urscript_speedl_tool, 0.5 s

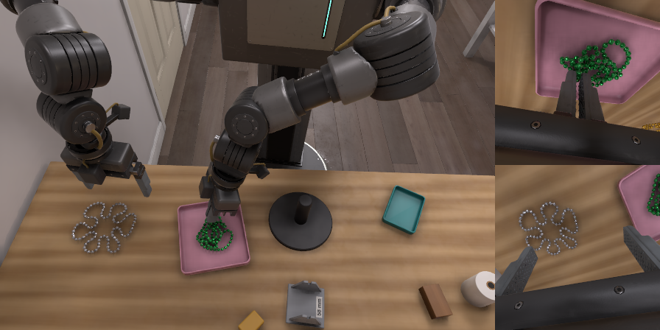R -263 566 349, 0 100 0, 99 0 -16, 110. L -86 677 340, -31 93 -18, 21 -11 -97, 6. Base. Camera 723, -1 82 58, 100 1 0

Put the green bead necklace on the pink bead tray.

speedl(in_tool([0.000, 0.000, 0.000, 0.00, 0.00, 0.00]), a=5) # right
rq_move(0) # right
speedl(in_tool([0.009, -0.012, 0.024, -0.01, 0.01, 0.01]), a=5) # left
rq_move(255) # left
set_base([0.000, 0.000, 0.000])
